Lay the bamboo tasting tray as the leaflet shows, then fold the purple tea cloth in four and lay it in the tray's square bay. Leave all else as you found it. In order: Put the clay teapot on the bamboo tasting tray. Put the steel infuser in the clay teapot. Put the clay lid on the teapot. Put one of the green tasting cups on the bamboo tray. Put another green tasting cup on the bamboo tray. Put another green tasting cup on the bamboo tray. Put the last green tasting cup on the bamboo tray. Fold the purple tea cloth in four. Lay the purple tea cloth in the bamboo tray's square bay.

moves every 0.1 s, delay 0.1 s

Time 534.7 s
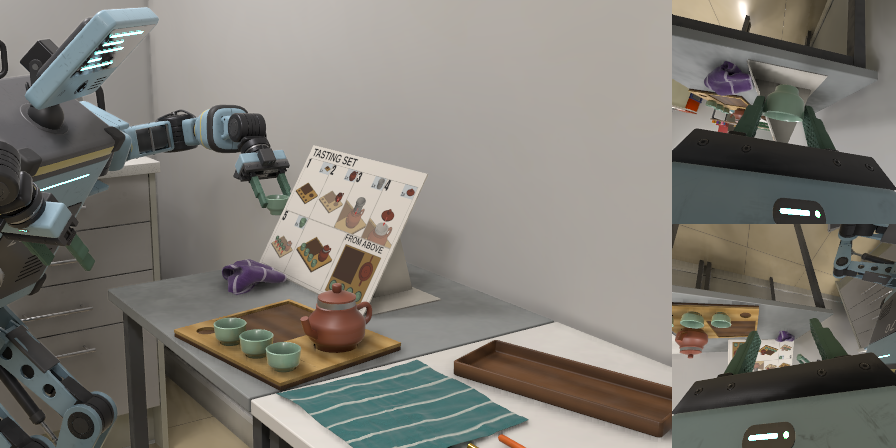C514 R396603608526577559409500541069e308584582 L465615764534571438588499547053e398588859

L465499454499507500500e523505486
L468500451499508500500e531509479
L470501449500508501500e537510474
L473501447500508500500e541511466
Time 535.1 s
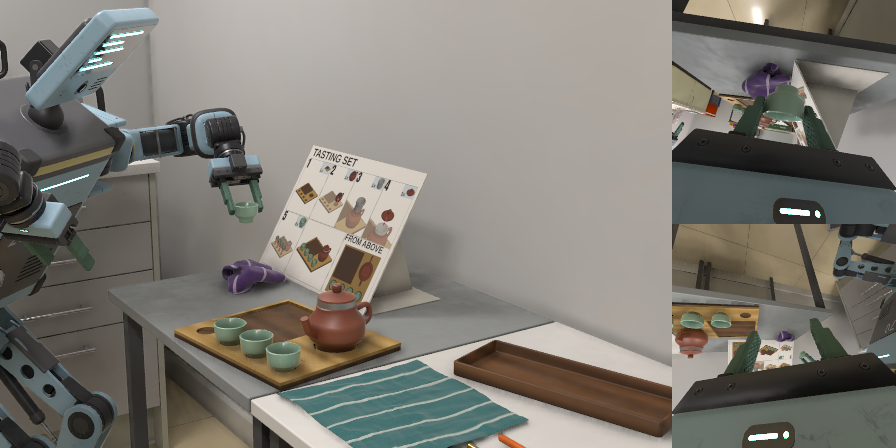C514 R396603608526577559409500541069e309584582 L450615745527571435593500538053e408591853

L475501447500509500500
L475501446500509501500
L475500447500508500500
L475501447499508500500e533507447
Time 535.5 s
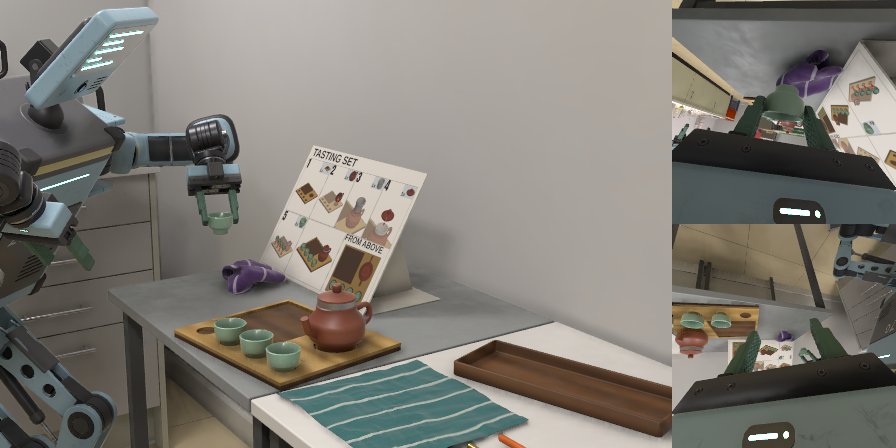C514 R396603608526577559409500541069e308584582 L438615723518571432597500526053e426596836

L475501448499508500500e528504446
L475501447500509500500e525503442
L476500448500508500500e519503441
L477501452499507501500e513502446
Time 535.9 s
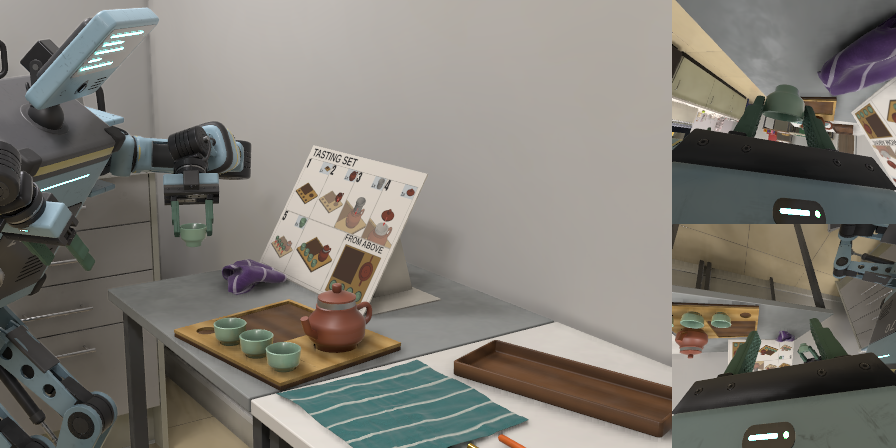C514 R396603608526577559409500541069e309584582 L428616700510571430599499514053e438598812

L479500458499507500500
L485501470500505500500
L490500480500503500500
L495500490
